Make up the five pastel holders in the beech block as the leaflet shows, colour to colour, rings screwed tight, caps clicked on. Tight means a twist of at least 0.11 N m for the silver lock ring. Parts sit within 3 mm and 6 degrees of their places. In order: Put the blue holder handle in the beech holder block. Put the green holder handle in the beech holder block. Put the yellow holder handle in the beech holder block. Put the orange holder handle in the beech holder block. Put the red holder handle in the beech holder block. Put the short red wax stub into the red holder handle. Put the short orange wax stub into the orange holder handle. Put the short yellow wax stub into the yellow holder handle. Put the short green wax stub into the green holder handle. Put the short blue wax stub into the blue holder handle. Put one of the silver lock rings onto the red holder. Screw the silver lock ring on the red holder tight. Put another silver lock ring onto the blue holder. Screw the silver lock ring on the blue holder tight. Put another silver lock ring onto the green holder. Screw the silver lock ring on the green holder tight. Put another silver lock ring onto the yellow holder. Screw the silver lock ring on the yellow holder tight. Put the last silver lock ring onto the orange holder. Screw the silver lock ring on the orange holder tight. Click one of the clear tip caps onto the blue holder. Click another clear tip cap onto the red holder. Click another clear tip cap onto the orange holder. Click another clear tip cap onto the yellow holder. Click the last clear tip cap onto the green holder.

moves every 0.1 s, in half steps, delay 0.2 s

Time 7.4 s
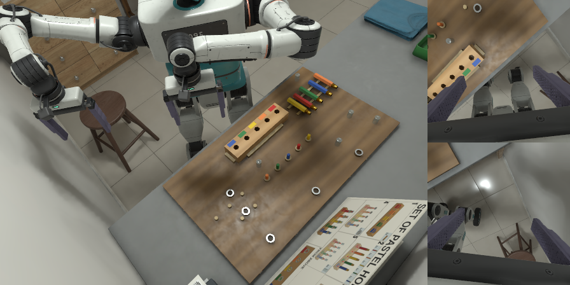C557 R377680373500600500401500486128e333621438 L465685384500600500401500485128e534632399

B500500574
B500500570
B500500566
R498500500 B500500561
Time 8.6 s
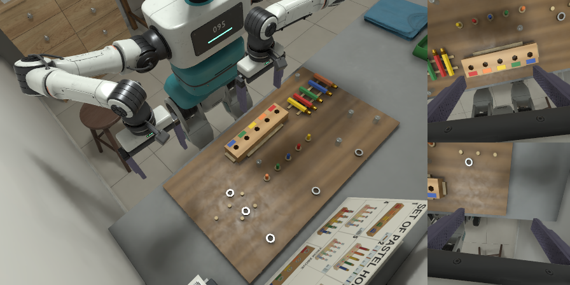C557 R438680346500600500421500439128e370621380 L510685399500600500421500439128e563632449

hold
hold
hold
hold
R498500500
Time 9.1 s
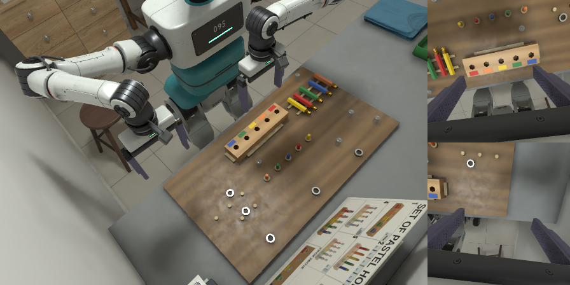C557 R439680346500600500421500438128e372622378 L510685399500600500422500438128e563632450

R494502500500502500500
R490504499500506498500
R486506499502508498500e487510507
R482508501502508498500e485510509
R480510502502510496500e479518510
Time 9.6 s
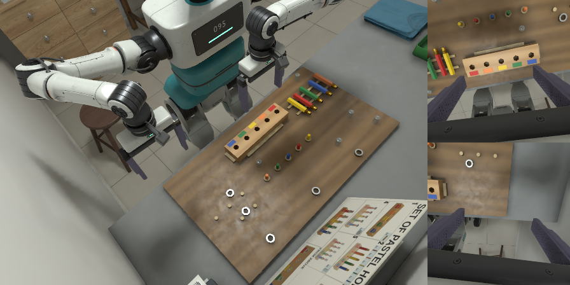C557 R437680346501600500420501440128e370623379 L510685399500600500422500438128e563632450

R478516504504512496500e475524510
R478520504506514496500e477528508
R480522506506514496500e477532508
R485526511506514494500e477538508
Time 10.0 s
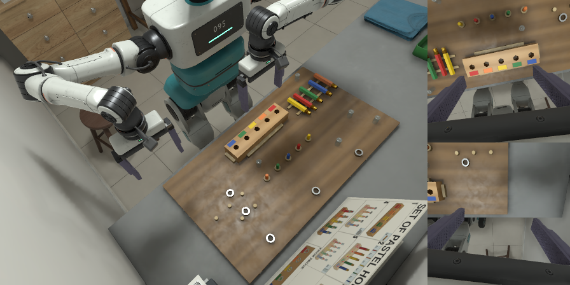C557 R433683347504600502415505447128e366627381 L510685399500600500422500438128e563632450

R489530515507512493500e478544506
R495532516507510493500e482548501
R504534520509510493500e488550497
R514534523509508493500e493552493
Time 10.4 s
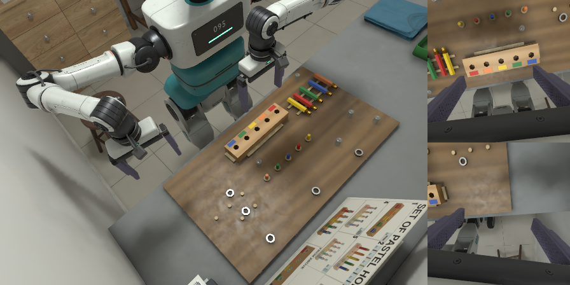C557 R430689349510599507411512456128e360636382 L510685399500600500422500438128e563632450

R522536524509504493500e501552488
R530534528509500493500e507554481
R538530529507498493500
R545526531506494496500e520552472
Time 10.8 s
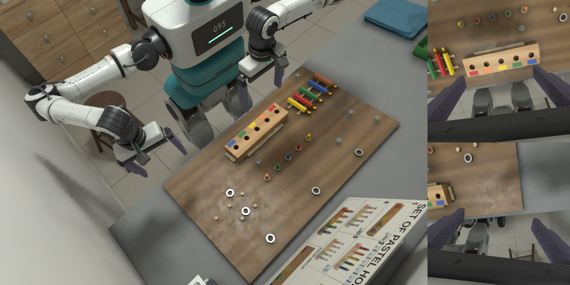C557 R434697354516598513410520462128e359647381 L510685399500600500422500438128e563632450

R549522532506492498500e532548467 Le500500500
R551518532504490498500e537536465
R555512534502488500500e539524463
R551510534498486502500e547516462
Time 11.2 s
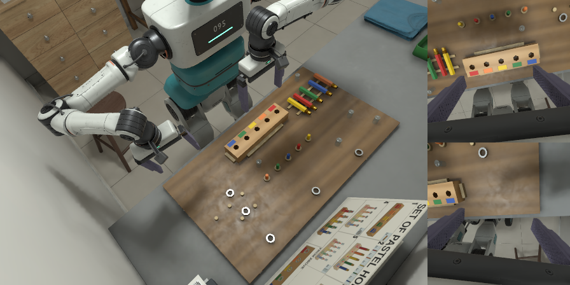C557 R443702360518597518412524459128e363658376 L510685399500600500422500438128e563632450

R545506531496486502500e545510466
R540504529494486504500e544502468
R536500525492486505500e544490470
R532500522490486505500e546490472
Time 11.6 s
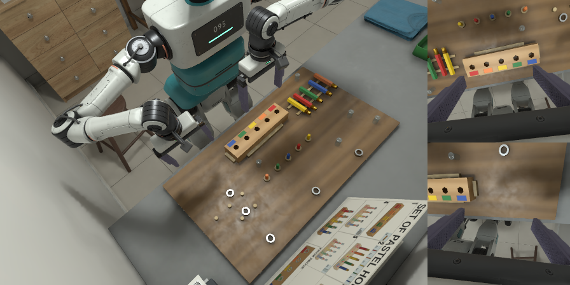C557 R454704368514597518416522450128e373663367 L510685399500600500422500438128e563632450

R526500518489488507500e544488474
R521498514489490507500e538482479
R517496511489490507500e533476483 Le502498500
R513496509491492507500e529476486
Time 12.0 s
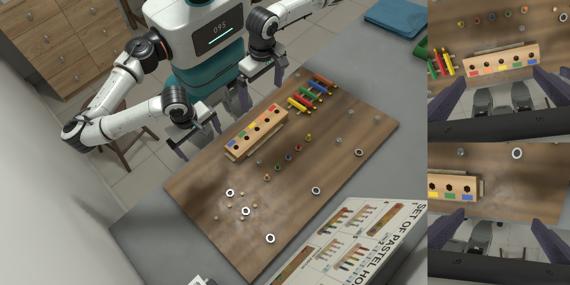C557 R461704372507599511421513440128e383661361 L510685399500600500422500438128e563632450

R508498505490494505500e525480488
R506498504490494505500e518480495
R504498502492496505500
R504496502496496502500
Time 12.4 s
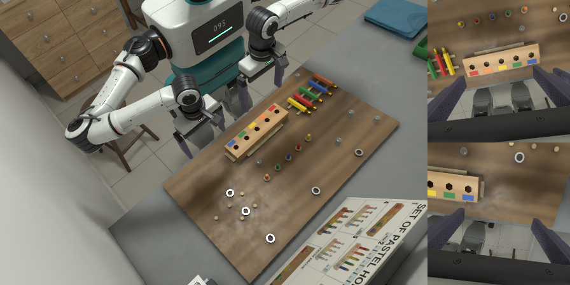C557 R463704374502600503424504435128e390656358 L510685399500600500422500438128e563632450

R502498502498498500500
R500500500498500500500
hold
hold
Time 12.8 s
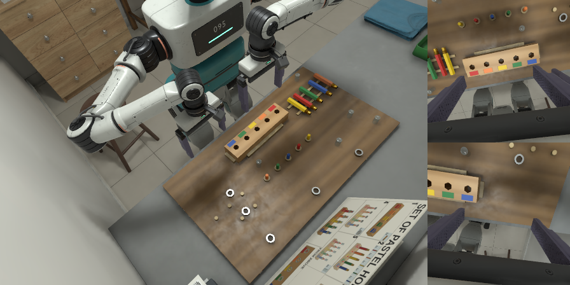C557 R464703374500600500425500433128e393654357 L510685399500600500422500438128e563632450

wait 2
L496502502500498502500
L490504503500494506500e504496506
L484506505503490512500e507492509
L478508506503488516500e509494511
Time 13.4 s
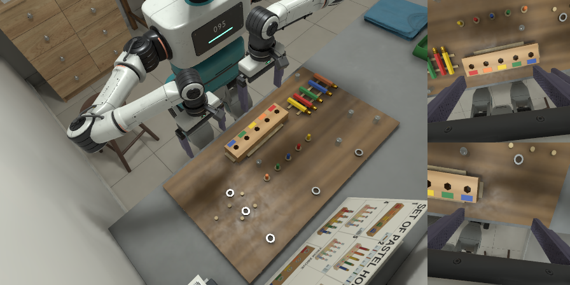C557 R464703374500600500425500433128e393654356 L509685400498600500423499436128e564632450

L473508508503484518500e511496513
L467508511506478522500e511492515
L461506511508474527500e514490519
L456502507509468531500e516490523
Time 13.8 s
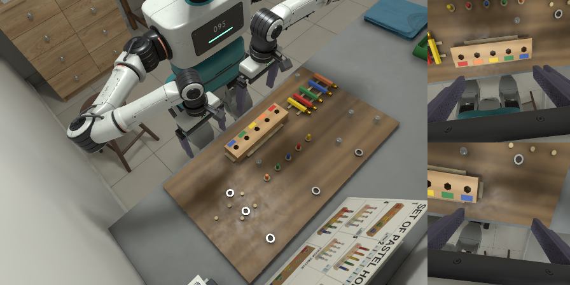C557 R464703374500600500425500433128e393654357 L504687401487599502430492429128e565631452

L452498506511462535500e516490525
L452492502515456537500e518490527
L452482496517450541500e518490529
L453472488520442547500e521488534
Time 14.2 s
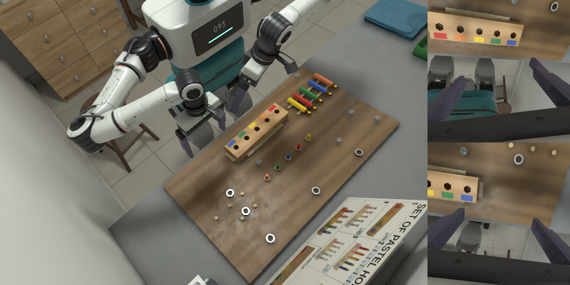C557 R464703374500600500425500433128e393654357 L494687403463593503454484412128e568629457

L452456476524436550500e519488537
L451434466526432554500e517486535
L452416458531430560500e515484535
L466404447535428563500e513484535
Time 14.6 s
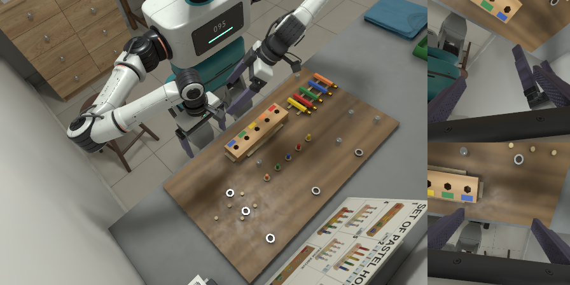C557 R464703374500600500425500433128e393654357 L482677398430571490510496401128e573625466

L487400435541424565500e511486535
L512400425546422569500e511486537
L540408419548420570500e511486539
L567424414550418572500e511486539
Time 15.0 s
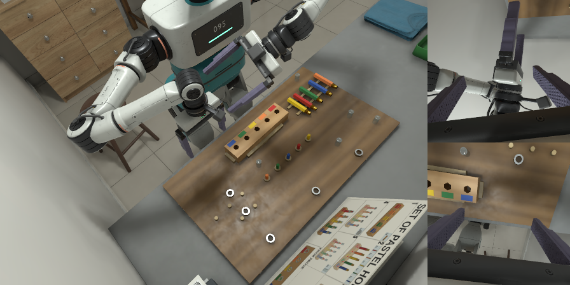C557 R464703374500600500425500433128e393654357 L479655384417539462554541426128e575620473

L596442416552416576500e509488541
L620464424552416576500
L640488441552414576500
L653512460552414578500
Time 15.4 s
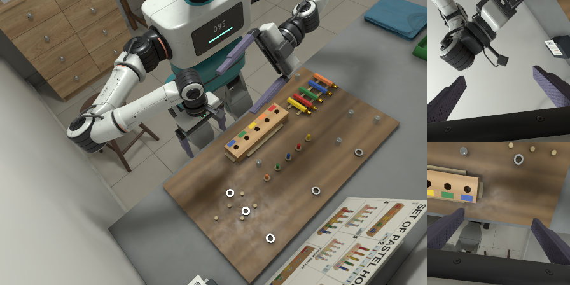C557 R464703374500600500425500433128e393654357 L495643368433521429548585480128e576618480

L659540483552414576500e507494540
L659564509552414574500e507494540
L650584538550414570500e503492538
L636596565549414566500e501492538
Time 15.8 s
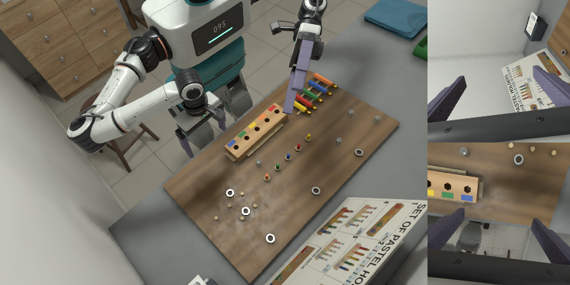C557 R464703374500600500425500433128e393654357 L533650362480531407477591535128e578615491

L616604591549416562500e501494536
L593606611547418556500e501494534
L570602627546422550500e498494530
L549594637548426546500e496494528
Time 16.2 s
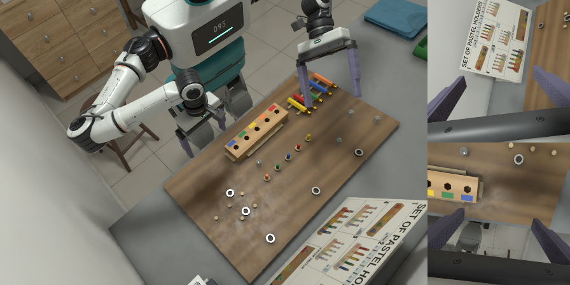C557 R464703374500600500425500433128e393654357 L557669377511558420424557531128e579615498

L530584644548430542500e498496526
L513572643545434537500
L513556633541436533500
L521544615535440531500e514530527
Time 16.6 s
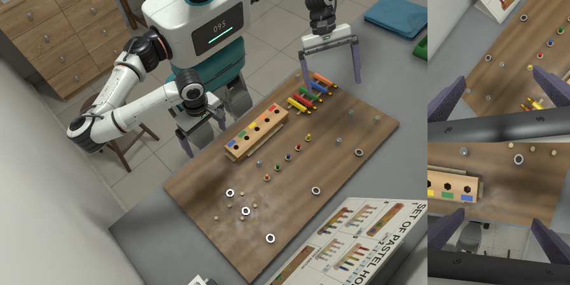C557 R464703374500600500425500433128e393654357 L566689408521587455402521494128e579615505

L529534590526448528500e522548530
L532530572522456524500e520548526
L527524560518462521500e516542523
L520520553515470517500e510530521
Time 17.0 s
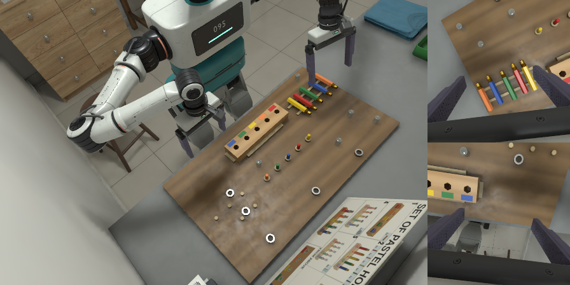C557 R464703374500600500425500433128e393654357 L571698431513598484410504456128e582621513

L516516545513476513500e507526517
L511514535511480509500e505520512
L506508526509486507500e505518508
L503506516506492504500e502510504
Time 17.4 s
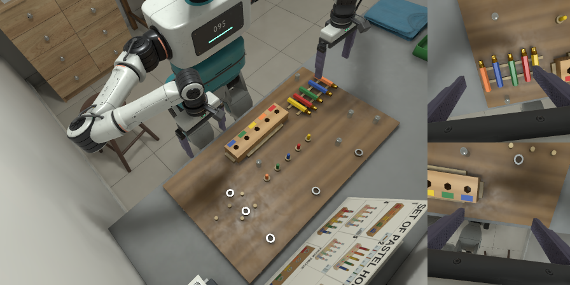C557 R464703374500600500425500433128e393654357 L575703442502600497422500437128e585629518

L502502506
hold
L500498500500500500500
L500500500
